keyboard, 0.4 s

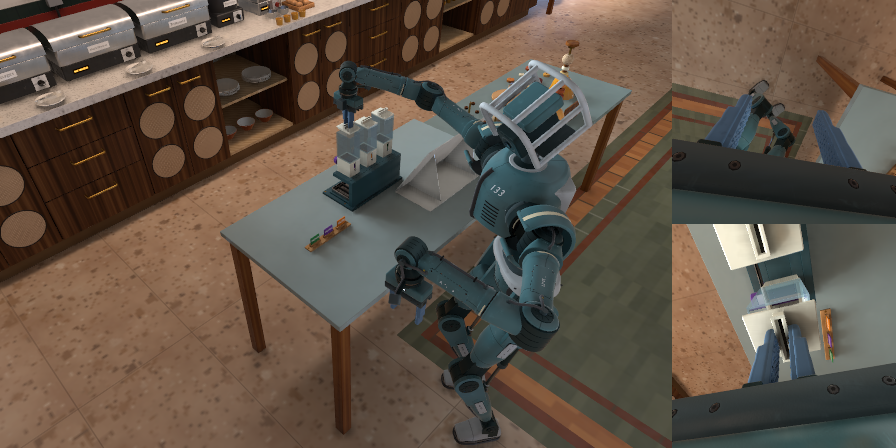R 23 1004 1731, -1 100 0, 70 1 -72, 12. L 155 1041 850, 1 100 0, -73 1 68, 67. Base. Camera 1362, -2 66 75, 100 2 0

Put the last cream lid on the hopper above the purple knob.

R> a1 f14 w2 x4
